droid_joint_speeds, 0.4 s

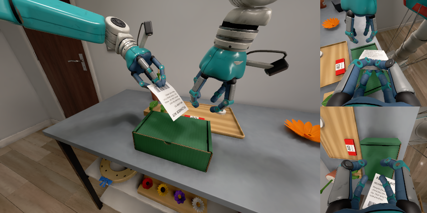R joints 88 40 -81 110 78 -75 -33, 437 -67 186, 23 10 -97, -53 85 -4, 44, tips 0 -29 123, 29 0 123, 0 29 123, -28 0 123. L joints 81 44 -81 77 146 -69 47, 456 59 217, -40 -69 -61, -83 -2 56, 0, tips 0 6 121, 8 0 122, 0 -6 123, -7 0 123. Torso joints 480. Base. Head 8 27. Camera 167 14 302, 88 13 -46, 15 -99 0

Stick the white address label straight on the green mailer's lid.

[0.00, 0.00, 0.00, 0.00, 0.00, 0.00, 0.00, 0.65, 0.000, 0.000, 0.000, 0.000, 0.000, 0.000, 0.000, 0.000, 0.000, 0.000, 0.000, 0.000, -0.28, 0.05, 0.09, 0.42, -0.33, 0.82, 0.56, 1.00, 0.000, 0.007, 0.005, 0.007, 0.000, 0.004, 0.000, -0.004, 0.004, -0.004, 0.000, 0.004, 0.002, 0.000, 0.000, 0.000, 0.00, 0.00]
